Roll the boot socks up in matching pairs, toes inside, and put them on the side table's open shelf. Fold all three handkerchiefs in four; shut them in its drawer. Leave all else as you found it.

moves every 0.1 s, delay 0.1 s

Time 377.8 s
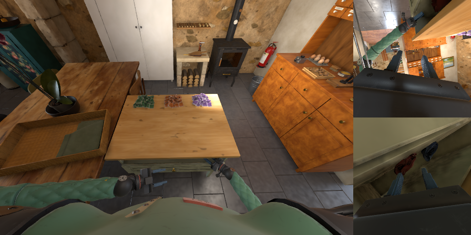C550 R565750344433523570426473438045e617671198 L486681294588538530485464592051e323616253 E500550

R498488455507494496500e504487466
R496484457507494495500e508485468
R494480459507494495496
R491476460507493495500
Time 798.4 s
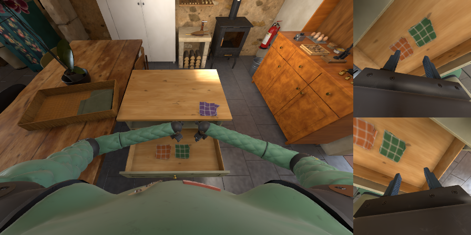C555 R551727355500599511574493567060e650641278 L503726355500599511560509421060e386651305 E500555

R523461505500484498500 L531461505499513502500
R522462505499484498495 L532462504500514502495
R522463505499485498500 L531462505500514501500
R522463506500485499497e520469507 L531463506500513501497
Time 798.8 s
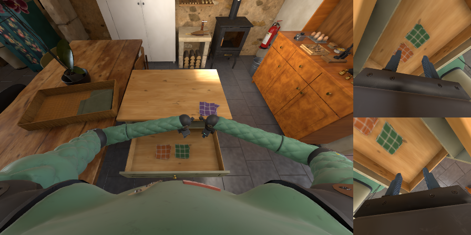C556 R560711357500599510556491583055e660628279 L516710357500599511543510410055e395646317 E500555

R521464508500484499500 L531464509500513501500
R521467512499485499500 L531468512499513501500
R519472517499486499500 L530473518499512501500
R518476523499487499500 L530476523499512500500
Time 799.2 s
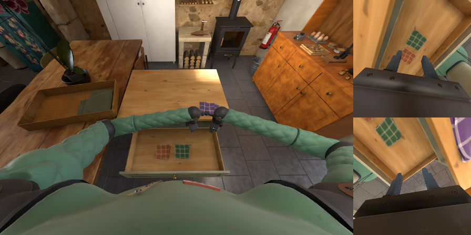C556 R569697362499600510536491593052e667616281 L530697363500600510525509404052e407641328 E500555

R516481528498488499500 L529480528498512499500
R515484533498488500497 L528484533498511499500
R514488535498489500497 L527487535498510499500e535482523
R514490535498489500497 L527489536498510499500
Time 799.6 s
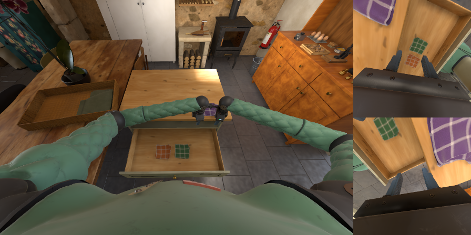C556 R577691376498600506518494598049e667611287 L542691376502600506508506401052e420633337 E500555

R512494533498491501500 L525493535498509499500
R510498533498492501500 L523498534498508499500
R506505527498494500500 L517506527498506500500
R502510522498496499500 L511511522498503500500
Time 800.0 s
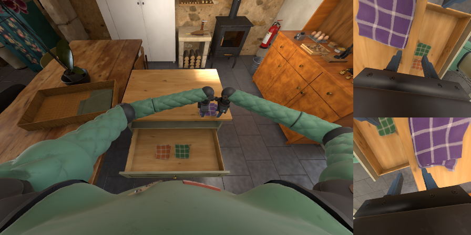C556 R581691389496600502506498600049e663611293 L552691390503600502496502400052e433628342 E500555

R499512513 L505511514
R497508507499499500500 L501508507500500499500
R498503502 L500504501
L499500499500500500500
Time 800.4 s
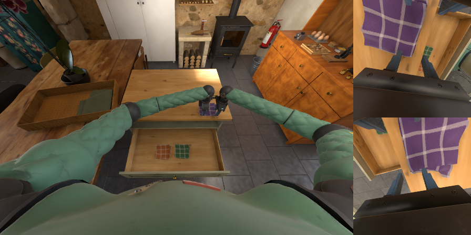C556 R580695393496600500504500600049e660613296 L554695394504600500496500400052e436628342 E500555

R500499499
hold
hold
hold
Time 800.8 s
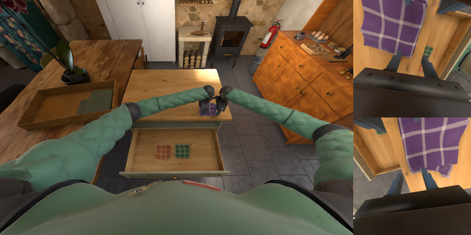C556 R581696394496600500504500600049e660613296 L554695394503600500496500400052e437628342 E500555

R498498499 L498499499
R497498499 L497499499
hold
L499498499
hold
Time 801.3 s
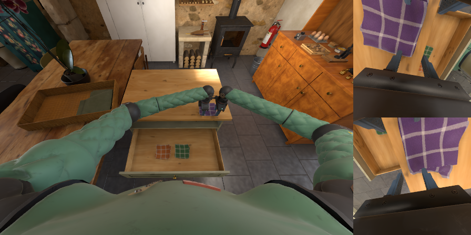C556 R580696394496600500504500600049e660613297 L554695394503600500496500400052e437628342 E500555

hold
R499500499501501500500 L499500499501501500497
R498502499502501500497 L499502500501501500496
R498504498503501499500 L498505500502501499500
R498506498503501499500 L498507500503501499500
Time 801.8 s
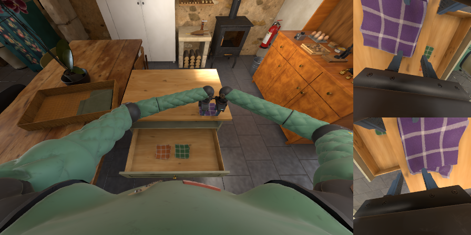C556 R580697394496600502505498600046e660614296 L554696395503600501495501400048e436629342 E500555

R498506498503501500500 L499506500503501500500
R498504498502501500500 L500503500502501500500
L499501500
L498500500501500500500
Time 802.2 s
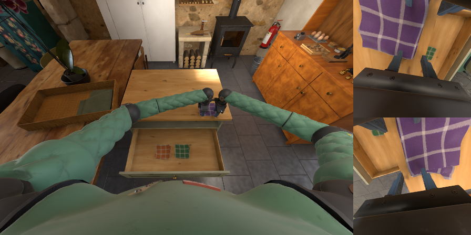C556 R580699393497600505507495600046e660615295 L554699395504600504493505400048e436630341 E500555

L499498499
hold
hold
hold
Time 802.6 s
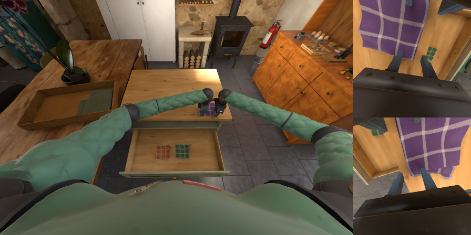C556 R580699393497600505507495600046e660615295 L553699395504600505493505400048e436630341 E500555

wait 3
R499499499
R499500499 L499500499
R499502499 L499502499
R499503499 L499503499
R499503499 L500503499
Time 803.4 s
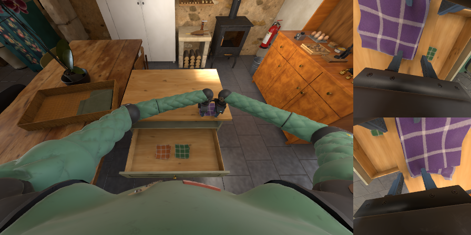C556 R580701393497600505507495600046e659616295 L553701395504600505493505400048e436630341 E500555

R499503499 L499504498
R499502499 L499503498
R499501499 L499501499
hold
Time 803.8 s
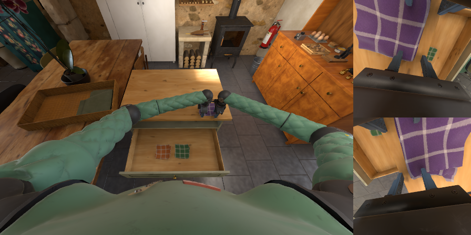C556 R580702393497600505507495600046e659616295 L553702395504600505493505400048e436631340 E500555

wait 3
R499499499 L499499499
R499500499 L499500499
R499501498 L499501499
R499501498 L499502499
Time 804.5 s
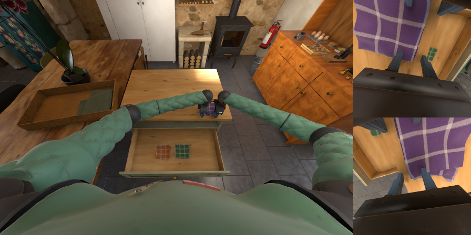C556 R580703393497600505507495600046e659616295 L553703395504600505493505400048e437631340 E500555

R499502499 L499502499
R499503499 L499503499
R499503499 L499503499
R499502499 L498503499
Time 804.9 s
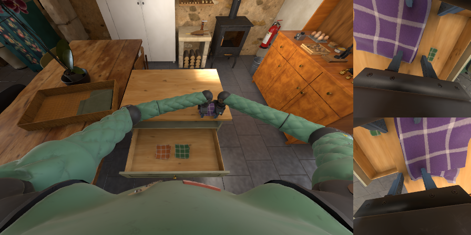C556 R580705393497600505507495600046e658617295 L554705395504600505493505400048e437631340 E500555

R499498499 L499498499
hold
hold
hold
hold
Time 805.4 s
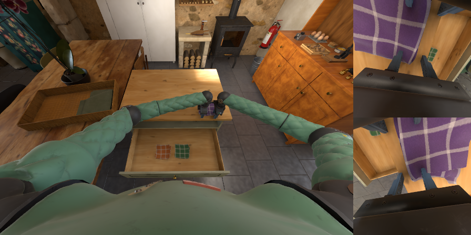C556 R579705393497600505507495600046e658617295 L553705395504600505493505400048e437632340 E500555

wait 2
L499499499
R499499499500500500494 L499500499500500500493
R499499500 L499500500
R499499501500500500489 L499499501500500500488
R500499502 L499499502
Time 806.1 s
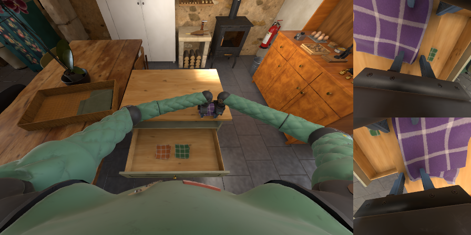C556 R579705394497600505507495600035e658617295 L553705396504600505493505400036e437631340 E500555

R500499503500500500495 L500499503500500499494
R499499503 L500500503
R499499502500500500492 L499499502501500500495
R500499502 L499499503
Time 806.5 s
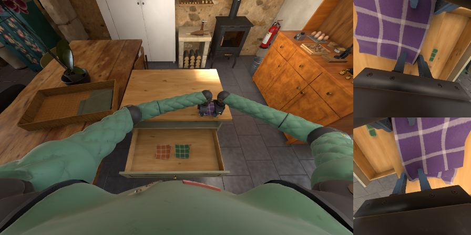C556 R580705395497600505507495600022e657618296 L554705397504600505493505400025e438631340 E500555

R500499502500500500497 L500500503500500500492
R499499502 L500500502
R499499502500500500492 L499499502500500500497
R499499502 L499499502500500500495
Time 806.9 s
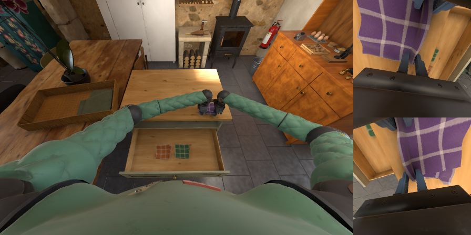C556 R580705396497600505507495600012e657618297 L554705398504600505493505400015e439631341 E500555

R500499503 L499500502
L499500501
hold
hold
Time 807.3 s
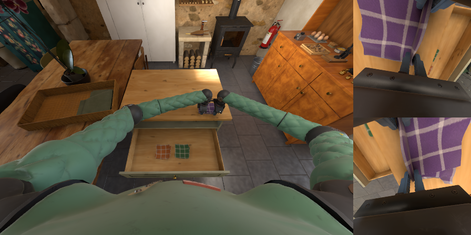C556 R580705397496600505507495600012e657618297 L554705399504600505493505400013e439630341 E500555

L500499499
R499498500
R499497500 L499498499
R499497499501500499503 L499497499
R499497499
R499497499500500500500
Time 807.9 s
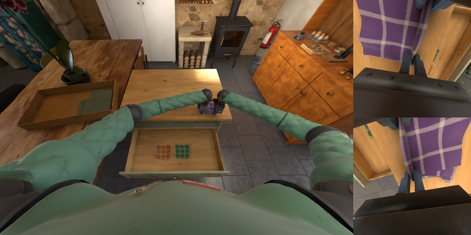C556 R580704397497600506507494600015e657618297 L554705399504600505493505400012e439630340 E500555

hold
R499498499500500500492 L499498499500500499494
R499498499500500500485 L499498499500500499494
L499498499500500500494
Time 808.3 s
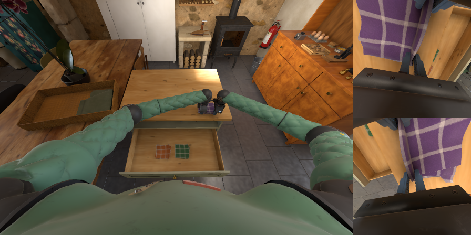C556 R580704397497600506507495600015e657617297 L554705399504600505493505400012e439630340 E500555

hold
L499499499500500500495
hold
hold
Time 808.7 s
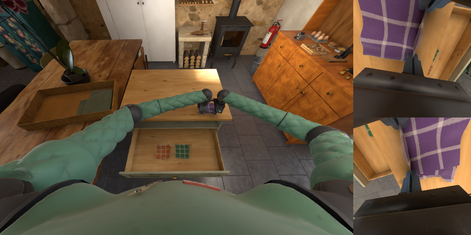C556 R580704397497600505507495600003e657617297 L554705399504600505493505400002e439630341 E500555

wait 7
R499496499 L499496499
R499493499 L499493499
R500489500 L499488500
R500484501 L499484501501500500500
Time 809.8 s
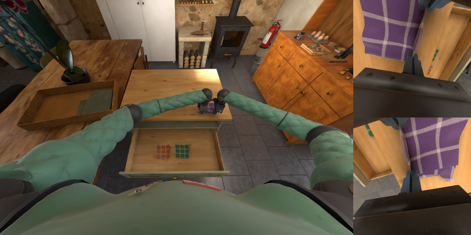C556 R580702397497600506507495600003e657617297 L554702399504600505493505400002e438630341 E500555

R499479502 L499480502
R499477503 L499477503
R500477504 L499476504499499500500
R500475505499500500500 L499476504
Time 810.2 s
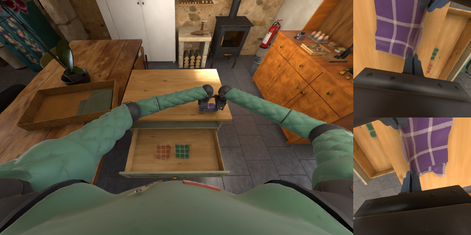C556 R580693399497600506507495600003e658614298 L554693401504600505494505400002e437627343 E500555

R499476506499499500500 L499476504499499500500
R499476506 L499476505
R499476505499499499500 L499476505499499500500
R499475505499499499500 L499476504499499500500
